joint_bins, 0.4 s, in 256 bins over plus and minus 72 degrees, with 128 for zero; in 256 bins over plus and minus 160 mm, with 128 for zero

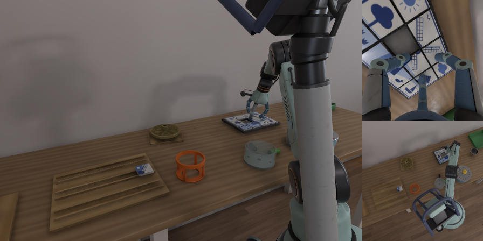R joints 60 22 85 26 54 13, 367 -478 823, 26 -12 -96, 9 -99 14, 60, tips 0 -38 147, 32 19 147, -33 19 147. Torso joints 27. Base. Camera -61 614 1260, 60 -70 -39, -76 -64 -2

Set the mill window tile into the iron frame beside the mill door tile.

128 122 129 129 132 126 127 128 124 128 133 130 128 125 130 128 128 128 128 128
